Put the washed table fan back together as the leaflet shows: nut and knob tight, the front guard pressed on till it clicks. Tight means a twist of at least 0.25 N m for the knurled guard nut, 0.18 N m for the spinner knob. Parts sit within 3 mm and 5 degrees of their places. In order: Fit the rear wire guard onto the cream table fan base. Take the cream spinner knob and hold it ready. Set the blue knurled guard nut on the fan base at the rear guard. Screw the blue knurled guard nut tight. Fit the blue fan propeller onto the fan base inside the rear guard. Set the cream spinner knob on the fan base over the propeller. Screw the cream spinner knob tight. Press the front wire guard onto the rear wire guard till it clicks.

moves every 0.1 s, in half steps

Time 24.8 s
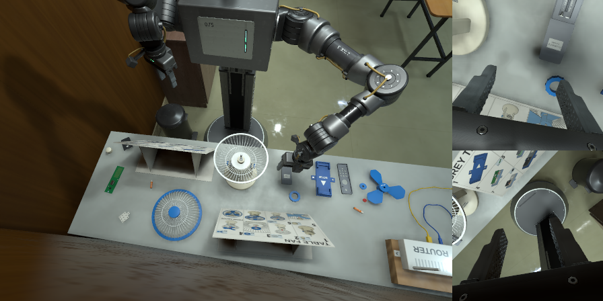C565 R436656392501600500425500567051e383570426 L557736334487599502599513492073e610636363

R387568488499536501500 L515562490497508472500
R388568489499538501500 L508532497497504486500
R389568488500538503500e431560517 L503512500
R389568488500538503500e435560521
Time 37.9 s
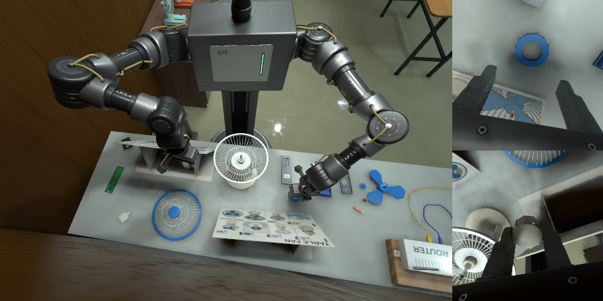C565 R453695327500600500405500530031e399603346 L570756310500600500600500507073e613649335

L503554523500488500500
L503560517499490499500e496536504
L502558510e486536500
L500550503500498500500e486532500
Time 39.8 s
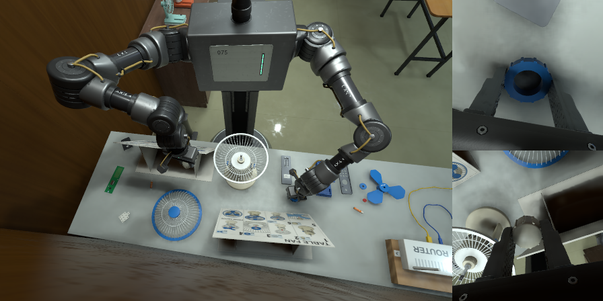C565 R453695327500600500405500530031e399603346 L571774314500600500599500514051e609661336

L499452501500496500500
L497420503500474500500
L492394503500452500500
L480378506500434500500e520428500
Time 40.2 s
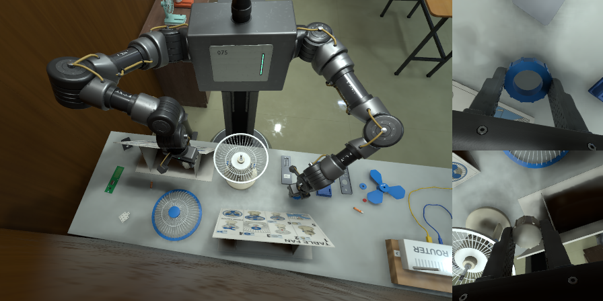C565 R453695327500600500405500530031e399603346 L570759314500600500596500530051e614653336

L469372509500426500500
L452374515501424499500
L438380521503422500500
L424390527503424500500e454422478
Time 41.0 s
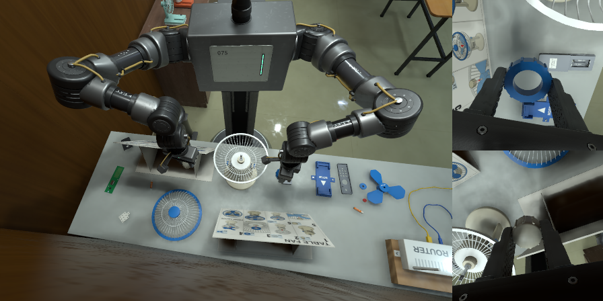C565 R453695327500600500405500530031e399603346 L544715324500600499522501597051e599621331

L389436552501422501500e394434489
L384456552501424501500e388460489
L379470553501424501500
L381484549501428501500
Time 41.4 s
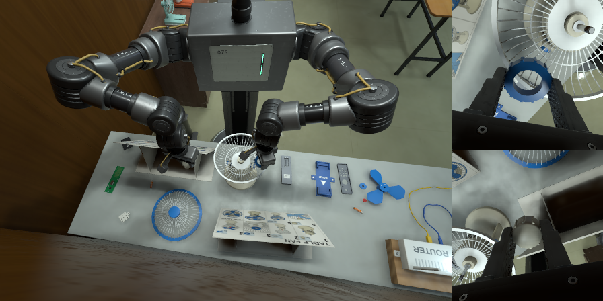C565 R453695327500600500405500530031e399603346 L522705335500600500470500595051e577612329

L392492543500434500500
L417498534500450500500
L445498522500466500500
L472498512500482503500
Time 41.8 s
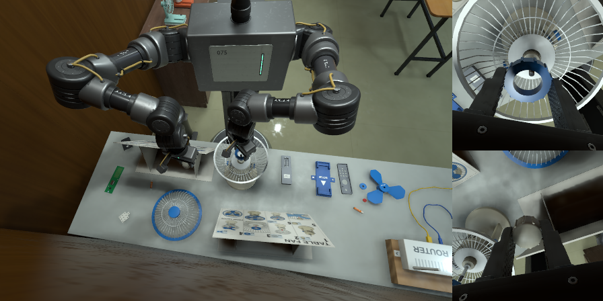C565 R453695327500600500405500530031e399603346 L504704342501600500438501579051e559613329

hold
hold
L503500500500500500500
hold
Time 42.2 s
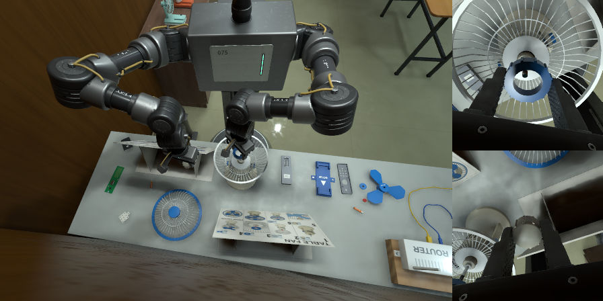C565 R453695327500600500405500530031e399603346 L503704342500600500436500577051e559613329

L503508503
L511526508
L516546510501500499500
L513564504e491544492
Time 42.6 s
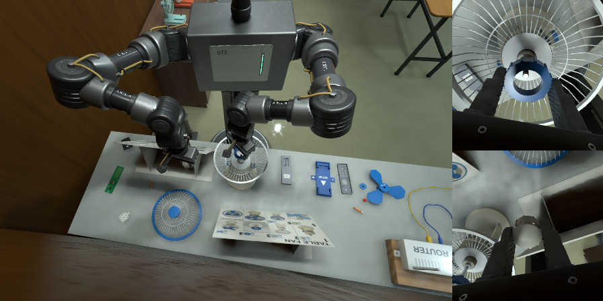C565 R453695327500600500405500530031e399603346 L505707343500600500436500577051e559617328

L506566500
L500556500
L499540501
L500526500
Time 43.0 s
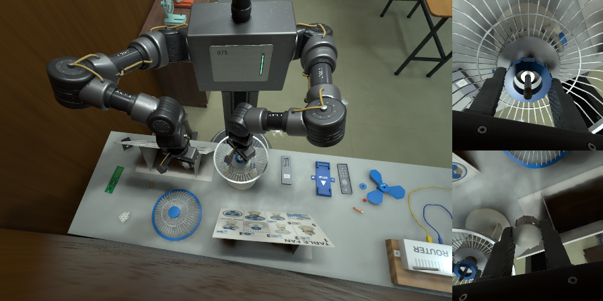C565 R453695327500600500405500530031e399603346 L505720343501600501436500577051e557625326

L503518500
L501516501
L500514500
L500506500499500499500
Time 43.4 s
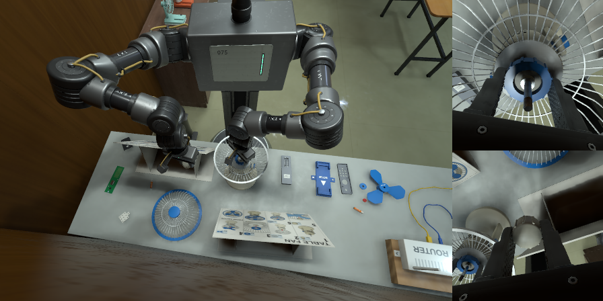C565 R453695327500600500405500530031e399603346 L505724343500600500436500577051e557628326

hold
hold
L503502500499546499500
L503500500499592499500e490480504
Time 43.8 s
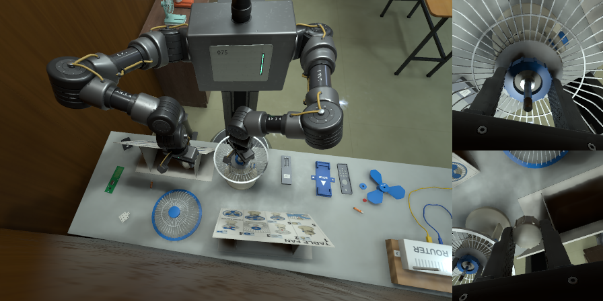C565 R453695327500600500405500530031e399603346 L505724343500600500451500587051e557628326

L501500499499618499500
L500500500499622499500
L500500500499622499500
L500500500500620500500e489480506
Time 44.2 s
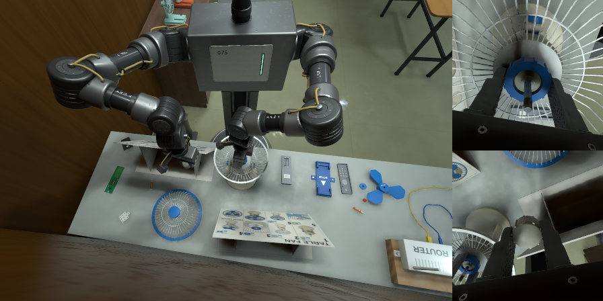C565 R453695327500600500405500530031e399603346 L506724343500600500532500595051e556624327

L500500500500620500500
L500500500499622499500
L500500500499620499500
L500500500500622500500e489480506
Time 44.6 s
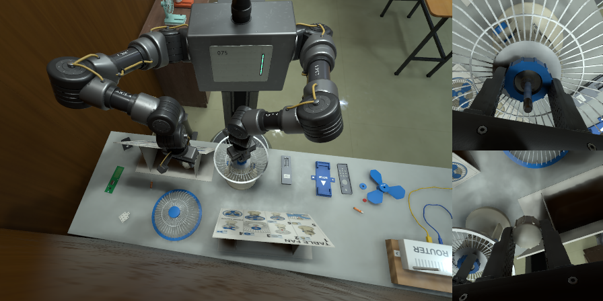C565 R453695327500600500405500530031e399603346 L505724343500600500592500540051e554621328

L501500501501622499500
L501500501501620499500
L501500501501620499500e487480507
L501500501501622499500
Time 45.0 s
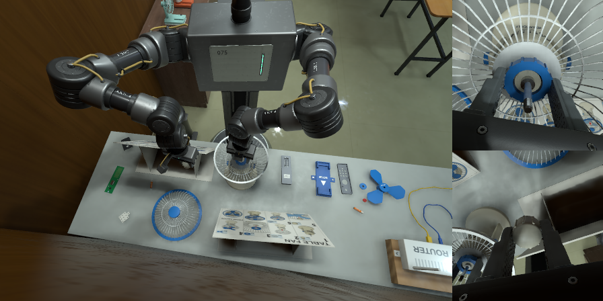C565 R453695327500600500405500530031e399603346 L505724343500600500591500459051e552617329

L501500501501622499500
L501500501501620499500
L501500501501622499500e486478509
L501500501500622500500
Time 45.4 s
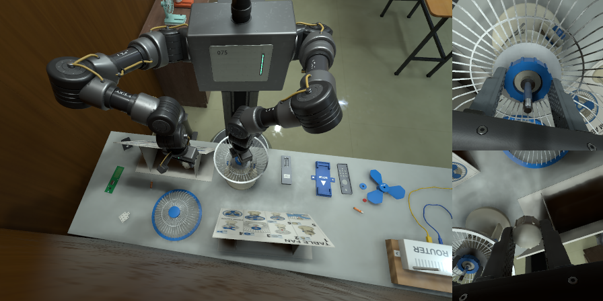C565 R453695327500600500405500530031e399603346 L505724343500600500531500405051e550614331

L501500501500620500500
L501500501500622497500e494494503
L501500501500622497500
L501500501501622499500
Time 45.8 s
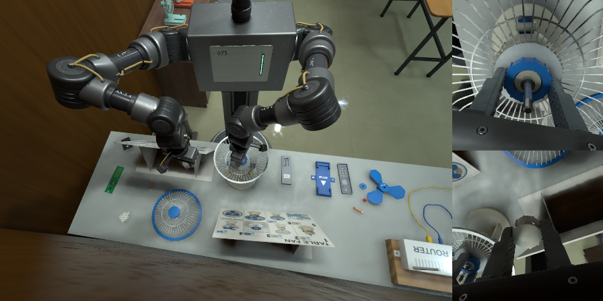C565 R453695327500600500405500530031e399603346 L505724343501600500451500413051e548612332

L501500501501622499500e496496501
L501500501501620499500e504508496
L503500500501620499500
L503500500501616499500
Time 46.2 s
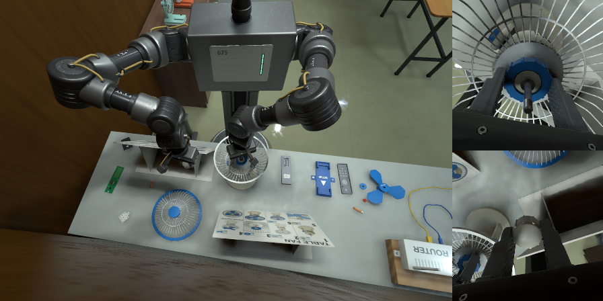C565 R453695327500600500405500530031e399603346 L505724343500600500403500477051e548612331

L503500500501600499500
L503500500501574499500
L503498500501540499500
L501498501501516499511
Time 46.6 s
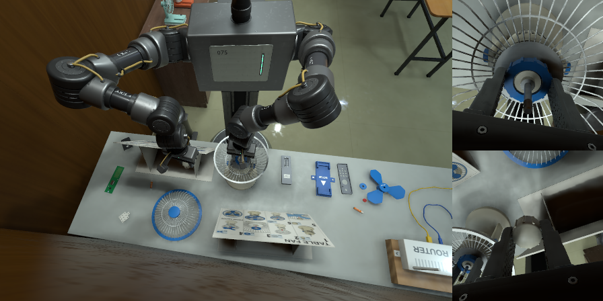C565 R453695327500600500405500530031e399603346 L505724343500600500402500521051e548610332

hold
hold
hold
L500500500499492499500
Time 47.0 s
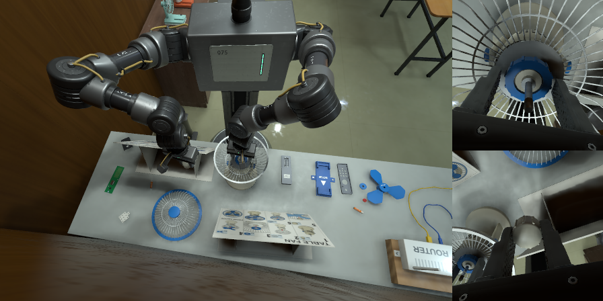C565 R453695327500600500405500530031e399603346 L506724344500600500402500521062e547610332

L500500500499452499500
L500500500500408500500
L500500500500382500500
L500500500499376501500e514516491
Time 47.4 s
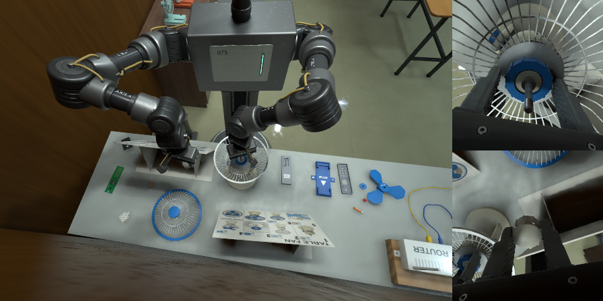C565 R453695327500600500405500530031e399603346 L506724344501600500404501470062e549613331

L500500500499374501500
L500500500500374500500
L500500500500376500500
L500500500499376499500e504514496
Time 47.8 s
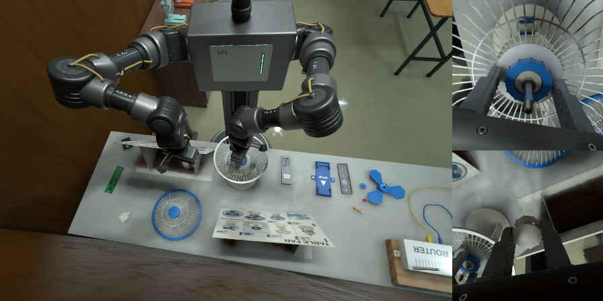C565 R453695327500600500405500530031e399603346 L506724343501600500471500404062e551616329

L500500500497376500500
L500500500499376501500
L500500500499374501500
L501500501500374500500e507516496
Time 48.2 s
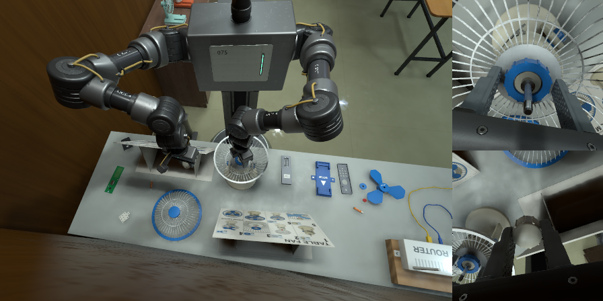C565 R453695327500600500405500530031e399603346 L505724344500600500553500415062e554620328

L500500500500376500500
L500498500500376500500
L500500500500376500500
L501500501499376499500e503514497
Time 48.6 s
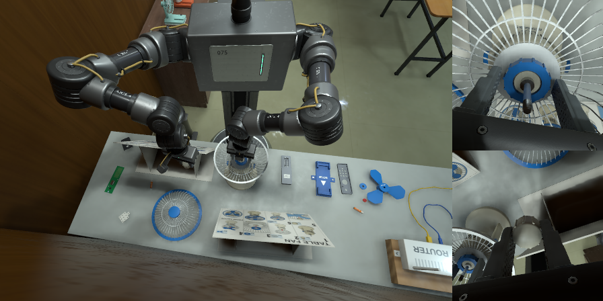C565 R453695327500600500405500530031e399603346 L506724343500600500599500484062e555624327

L501500501499376499500
L499500501499374499500
L500500500500374500500
L500500500499376501500e510516496
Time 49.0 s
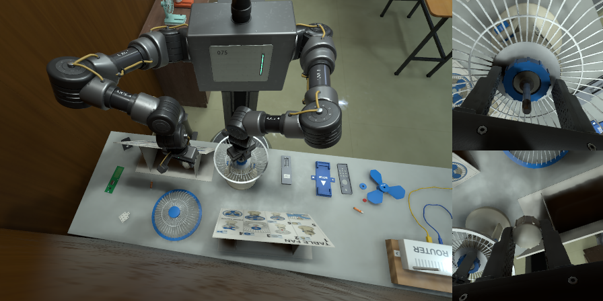C565 R453695327500600500405500530031e399603346 L505724343501600500576499565062e556627326

L500500500499376501500
L500500500499374499500e499506499
L500500500500374500500e494488503
L500498500500378500500
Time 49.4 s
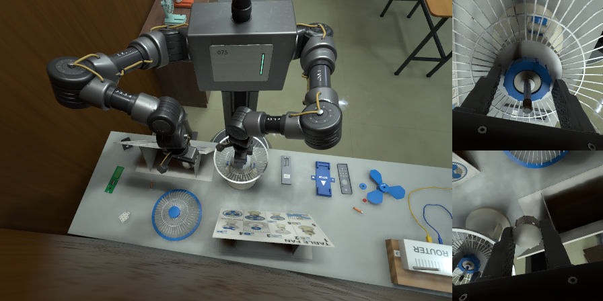C565 R453695327500600500405500530031e399603346 L505724343500600500501500600062e557628326

L501498501500398500500
L501498501500426500500
L501500501500460500500
L500500500500484500480
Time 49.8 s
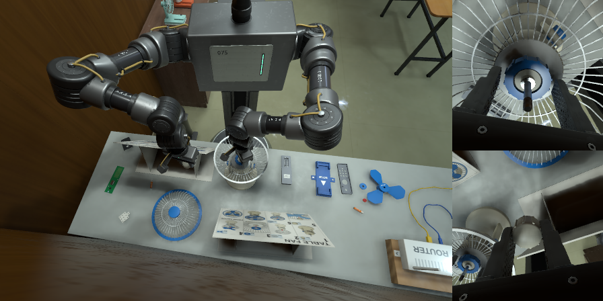C565 R453695327500600500405500530031e399603346 L506724344501600500457500590062e557629326

hold
hold
hold
hold
hold
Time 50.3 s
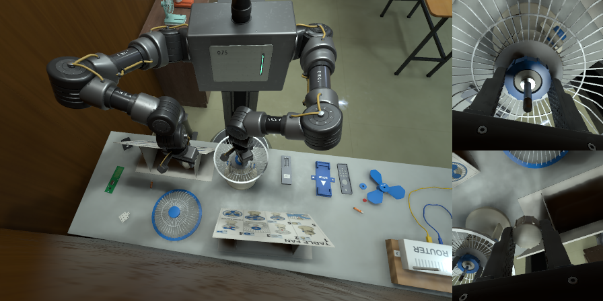C565 R453695327500600500405500530031e399603346 L506724343501600500457500590051e557629326

hold
hold
L501500501500548500500
L501500501500596500500e494482503
L501502501500622500500
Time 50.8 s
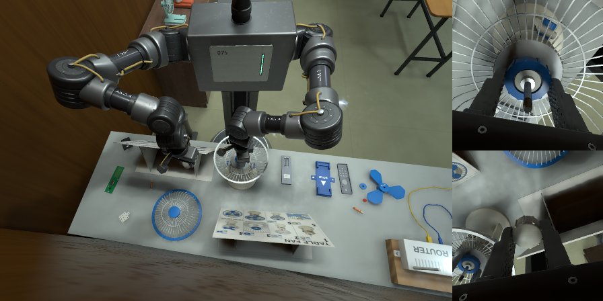C565 R453695327500600500405500530031e399603346 L506724343501600500496500600051e557628326

L500502503501624499500
L500502503501624499500e492480503
L500502503501626499500
L500502503501626499500
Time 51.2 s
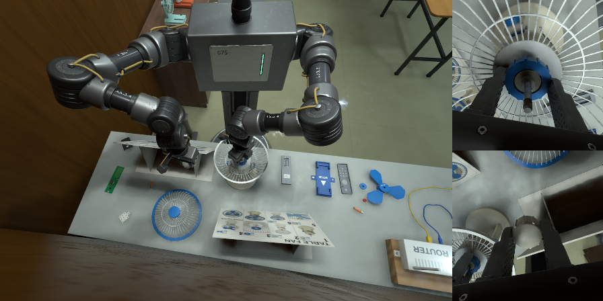C565 R453695327500600500405500530031e399603346 L505724343501600499573500568051e555624327

L500502503501624499500
L500502503501624499500e490482504
L501502504501626499500
L501502504503624497500
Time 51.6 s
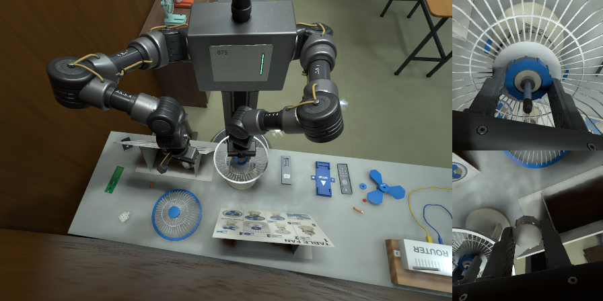C565 R453695327500600500405500530031e399603346 L505724343500600499599500489051e554621328

L501502504503624497500e489480506
L501502504503626497500
L503502503500626497500
L503500503500626497500
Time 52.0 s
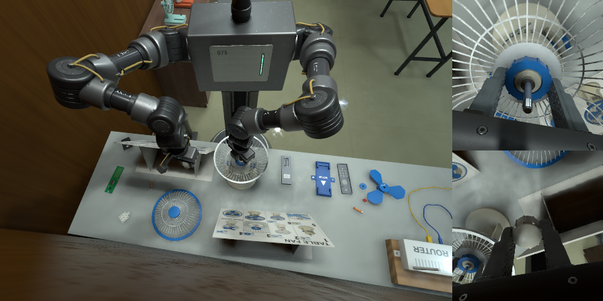C565 R453695327500600500405500530031e399603346 L505724343500600500557500418051e552617329

L503500503500624497500e483476509
L503500503500626497500
L503500503499624499500
L504500501499624499500e486480509
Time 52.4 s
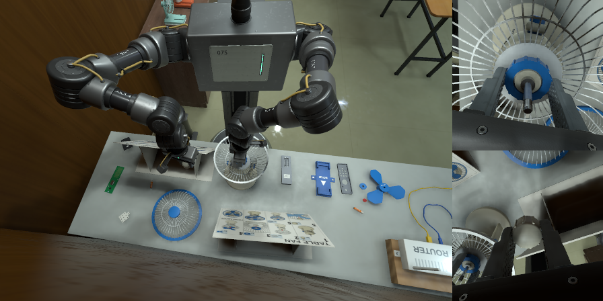C565 R453695327500600500405500530031e399603346 L505724343500600500475500403051e550614330

L504502501500624500500
L504500501500626500500e494498503
L504500501500626500500
L503500500500624500500
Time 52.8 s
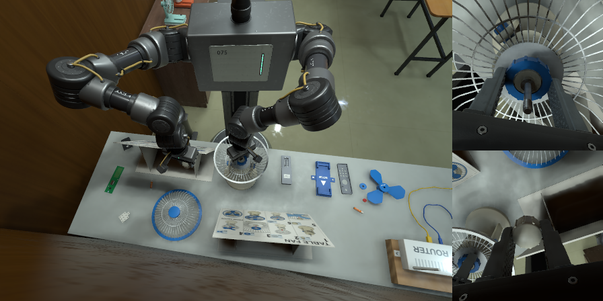C565 R453695327500600500405500530031e399603346 L505724344500600500410500456051e549612331

L503500500500620500500
L503500500500602500500
L503500500500574500500
L503500500500542500500
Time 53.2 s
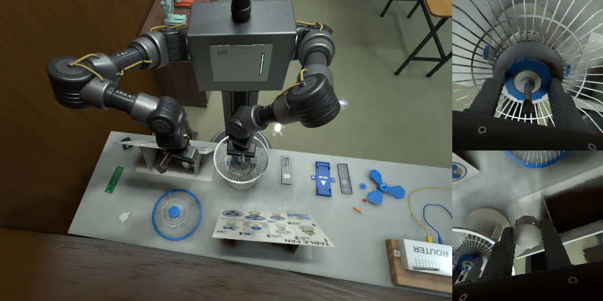C565 R453695327500600500405500530031e399603346 L505724344500600500402500518051e547610332

L503500500500516500511
hold
hold
L500500500500500500500
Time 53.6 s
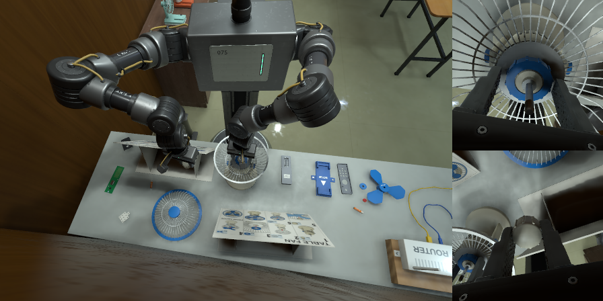C565 R453695327500600500405500530031e399603346 L506724343500600500402500521062e547610333

L499500501500492500500
L499500501500452500500
L500500500500408500500
L501500499499382499500
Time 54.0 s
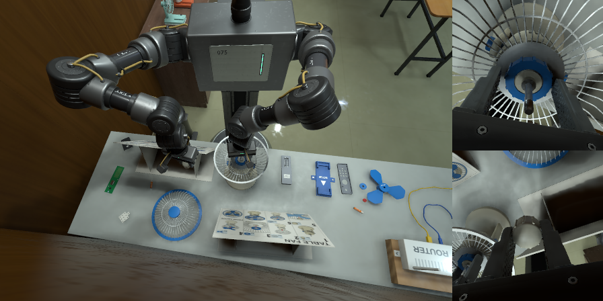C565 R453695327500600500405500530031e399603346 L506724344501600500402501481062e548611332

L500500500499378499500e506516494
L500500500499376501500
L499500501499376501500
L500500500500376500500
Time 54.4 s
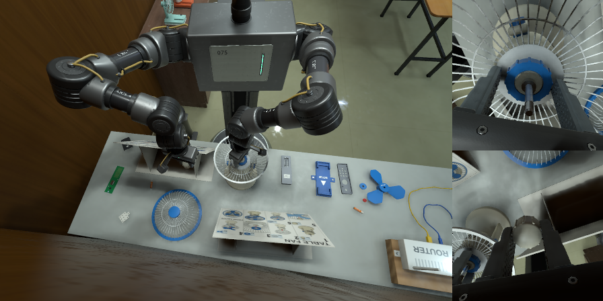C565 R453695327500600500405500530031e399603346 L506724344501600500441500419062e550615330

L500500500500376500500e508516494
L500500500497376500500
L500500500497376500500
L499500501500376500500
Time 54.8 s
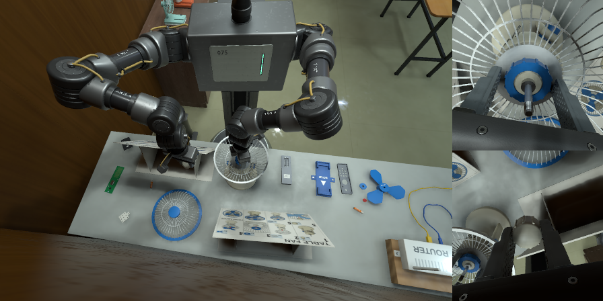C565 R453695327500600500405500530031e399603346 L506724343501600500532499405062e552619329

L500500500500376500500e507516496
L501500501500374500500
L500500500497376500500
L500500500500376500500
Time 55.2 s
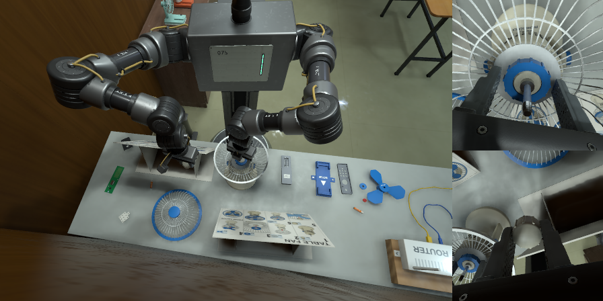C565 R453695327500600500405500530031e399603346 L505724344501600500593499462062e554622328

L500500500500378500500e507518496
L500500500500374500500
L501500501499376499500
L501500501499376499500e507516496
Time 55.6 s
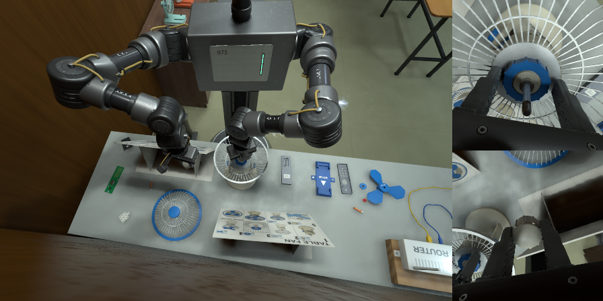C565 R453695327500600500405500530031e399603346 L506724343501600500589499545062e556626327

L500500500499376499500
L500500500499376501500
L500500500499376501500e508514497
L501500501500376500500e499500501
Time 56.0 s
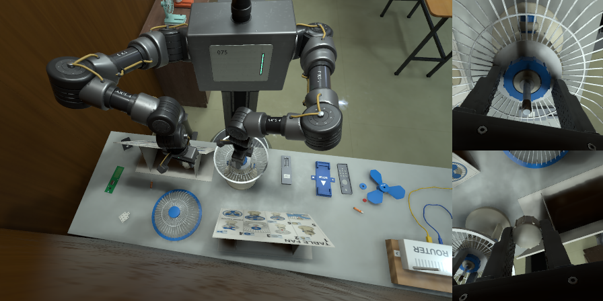C565 R453695327500600500405500530031e399603346 L506724343500600500524500597062e557630326

L499500501500380500500e496486501
L499500501500400500500
L500498500500428500500
L500500500500458500500
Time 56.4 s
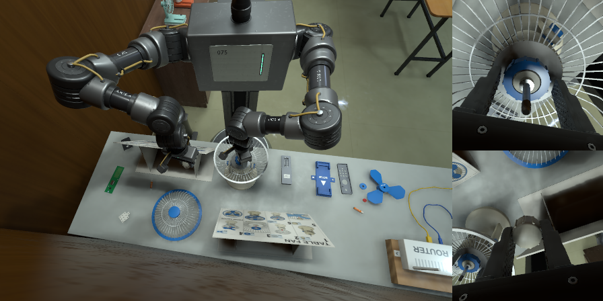C565 R453695327500600500405500530031e399603346 L505724344500600500463500593062e557629326

L501500499500484500480
hold
hold
hold
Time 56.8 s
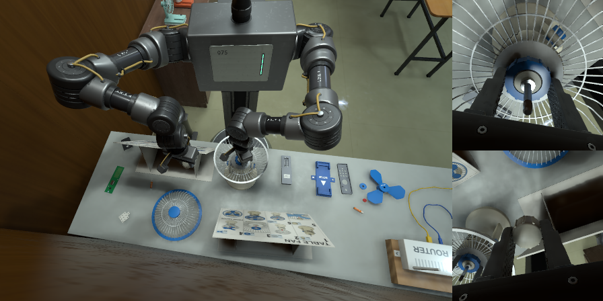C565 R453695327500600500405500530031e399603346 L506724343501600500460500592050e557629326

hold
hold
L501500501500548500490
L501500501500594500500e490482504
L501500501500622500500
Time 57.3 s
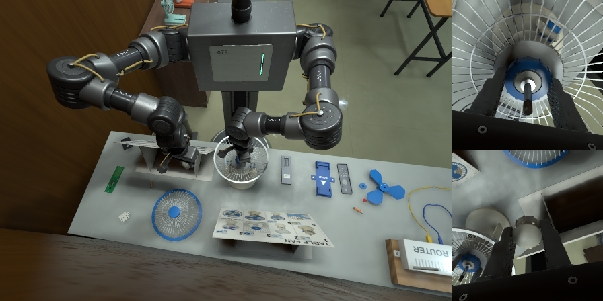C565 R453695327500600500405500530031e399603346 L506724343500600500478500598050e557628326

L500500503500626500500
L500500503501624499500
L500500503501624499500e486480506
L500500503501624499500
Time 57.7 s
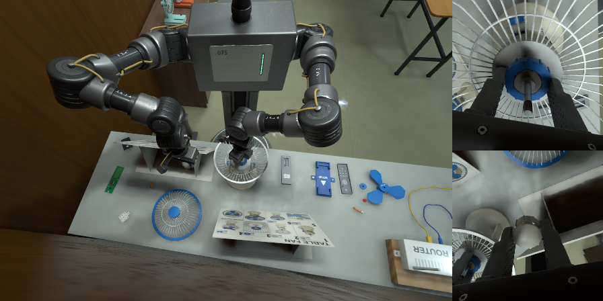C565 R453695327500600500405500530031e399603346 L505725343500600500567500574050e555624327

L500500503501626499500
L500500503501624499500e489478506
L501500504501626499500
L501500504501626499500
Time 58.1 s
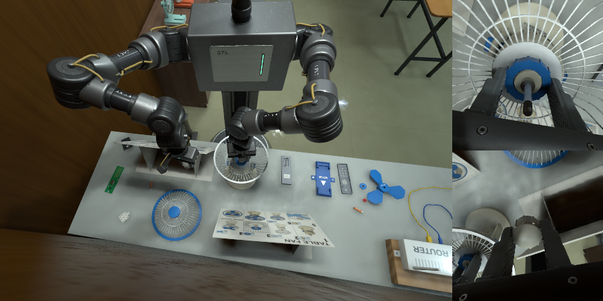C565 R453695327500600500405500530031e399603346 L505725343500600499600500497050e553620328

L501500504501624499500
L503500503501624499500e483480509
L503500503501624499500
L503500503500624497500
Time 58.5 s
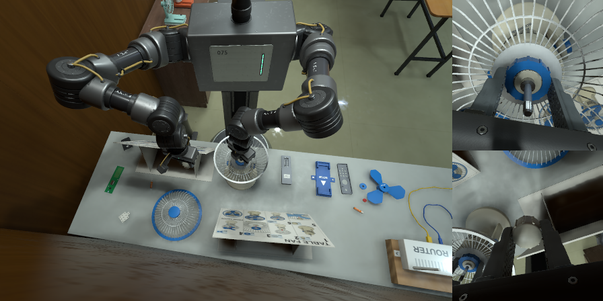C565 R453695327500600500405500530031e399603346 L505725343500600500563500422050e551617329

L503500503500624497500
L503500503500626497500e482480510
L503500503500626497500
L504500501500624497500
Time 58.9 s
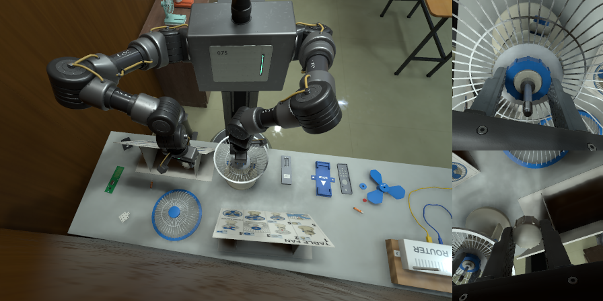C565 R453695327500600500405500530031e399603346 L505725343500600500483500401050e549613331

L504500501500622497500e497500500
L504500501499602499500
L504500501500574500500
L503500500500542500500
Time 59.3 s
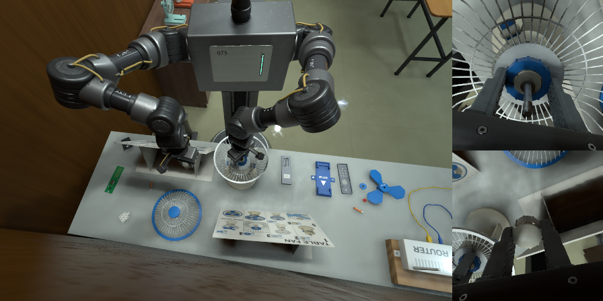C565 R453695327500600500405500530031e399603346 L505725343500600500427500432050e548613331

hold
hold
hold
L503504500500516500500
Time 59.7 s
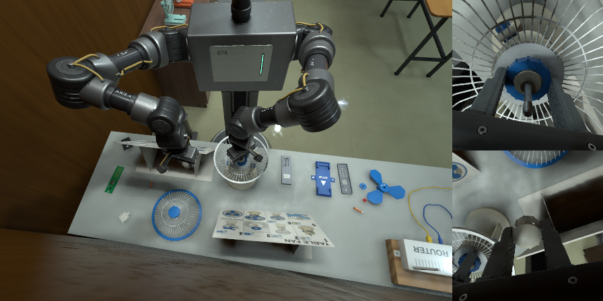C565 R453695327500600500405500530031e399603346 L505725343500600500419500442050e548613331

L503506500500534500500
L503508500500540500500
L503508500500538500500e501512496
L503508500500532500500e507520493
